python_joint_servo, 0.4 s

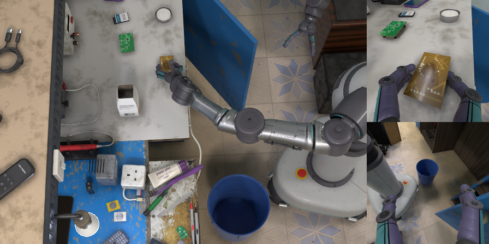R joints 114 32 32 97 5 -47 -41, 310 -73 722, -26 74 -62, 88 45 17, 83, tips 0 -50 96, 8 49 97, -8 49 97. L joints 84 38 90 34 131 36 -149, 576 290 773, 78 -34 -53, -47 -87 -13, 44, tips 0 31 96, 8 -22 97, -8 -27 97. Torso joints 127. Camera -49 838 2367, 27 -26 -93, -74 -67 -2
right.servo_j([1.998, 0.560, 0.555, 1.696, 0.094, -0.825, -0.713])
right.gripper.move(0.083)
right.move_thumb(0.000, -0.050, 0.096)
right.move_index(0.008, 0.049, 0.097)
right.move_middle(-0.008, 0.049, 0.097)
left.servo_j([1.463, 0.656, 1.578, 0.598, 2.287, 0.628, -2.603])
left.gripper.move(0.044)
left.move_thumb(0.000, 0.031, 0.096)
left.move_index(0.008, -0.022, 0.097)
left.move_middle(-0.008, -0.027, 0.097)
torso.move(0.127)

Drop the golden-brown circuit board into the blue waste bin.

left.gripper.move(0.042)
left.move_thumb(0.000, 0.032, 0.097)
left.move_index(0.008, -0.013, 0.097)
left.move_middle(-0.008, -0.028, 0.097)
